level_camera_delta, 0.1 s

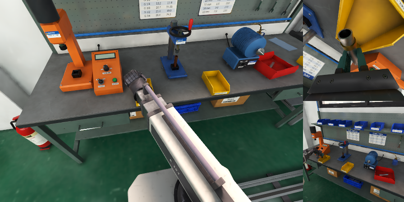R -70 546 589, 7 76 65, -57 56 -60, 21. Base. Camera 644, 0 76 65, 100 0 0

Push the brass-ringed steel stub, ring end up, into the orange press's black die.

R478484504512475479479 B500500500
